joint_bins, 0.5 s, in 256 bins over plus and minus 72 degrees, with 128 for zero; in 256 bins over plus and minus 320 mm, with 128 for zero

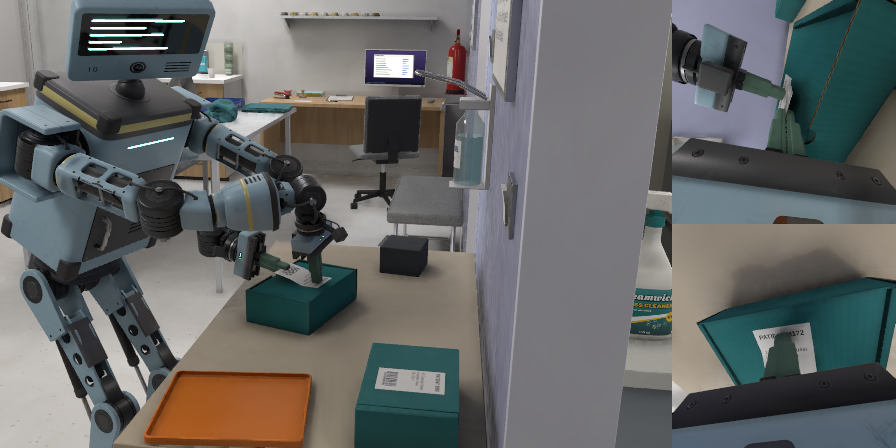R joints 97 2 -65 50 70 -88 44, 624 -6 90, 0 20 -98, -1 -98 -20, 0. L joints 95 11 -111 106 -11 -98 19, 534 -2 96, 98 0 -21, -21 1 -98, 0. Torso joints 427. Base. Camera 1361 -1399 672, -43 86 -28, 89 45 1

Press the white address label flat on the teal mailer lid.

128 128 128 128 128 128 128 1 129 128 127 128 129 128 129 35 128 128 128 128
